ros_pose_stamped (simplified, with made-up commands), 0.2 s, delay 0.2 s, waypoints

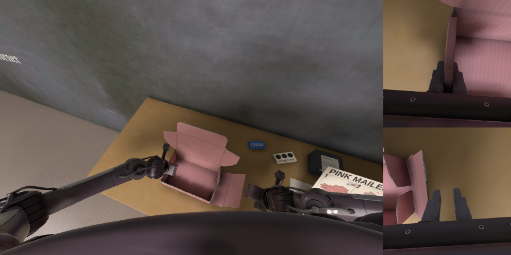R 252 -257 113, 33 11 -94, -41 -88 -24, 20. L 430 81 34, 39 -18 -90, -42 -91 -1, 9. Base. Camera 124 -7 803, 57 -4 -82, -7 -100 0
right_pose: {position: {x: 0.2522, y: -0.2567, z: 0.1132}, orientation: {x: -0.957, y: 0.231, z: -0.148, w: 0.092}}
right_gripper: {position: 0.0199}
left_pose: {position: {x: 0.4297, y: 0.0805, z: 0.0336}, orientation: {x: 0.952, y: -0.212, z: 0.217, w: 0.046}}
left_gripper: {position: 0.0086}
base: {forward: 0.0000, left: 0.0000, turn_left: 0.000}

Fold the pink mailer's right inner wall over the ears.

right_pose: {position: {x: 0.2736, y: -0.1994, z: 0.1353}, orientation: {x: -0.957, y: 0.231, z: -0.148, w: 0.092}}
right_gripper: {position: 0.0413}
left_pose: {position: {x: 0.4304, y: 0.0809, z: 0.0334}, orientation: {x: 0.951, y: -0.211, z: 0.219, w: 0.049}}
left_gripper: {position: 0.0000}
base: {forward: -0.0003, left: -0.0005, turn_left: 0.000}
